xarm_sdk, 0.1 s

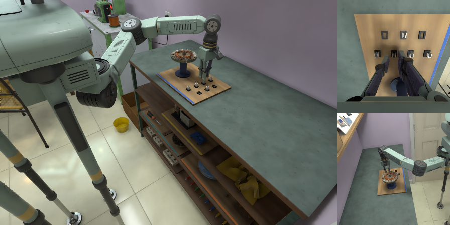R 755 -55 68, 0 0 -100, -100 6 0, 22. Base. Camera 103 -601 545, 45 59 -67, 80 -60 0
arm.set_servo_cartesian([754.8, -54.6, 68.4, -180.0, 0.2, -93.6])
arm.set_gripper_position(154)
base.move(0.0, 0.0, 0.0)

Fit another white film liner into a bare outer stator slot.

arm.set_servo_cartesian([754.1, -53.8, 60.4, -179.8, 0.1, -93.3])
base.move(-0.1, 0.0, 0.0)
